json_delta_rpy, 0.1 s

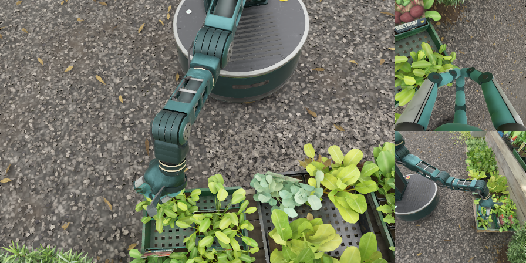R 669 -368 393, 1 -58 -82, -85 -43 30, 0, tips 0 -7 153, 7 4 152, -8 5 153. Camera 875 -201 1143, -42 -2 -91, 12 99 -8

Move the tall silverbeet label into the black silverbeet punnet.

{"arm": {"position": {"x": -1.6, "y": 1.3, "z": 13.3}}}
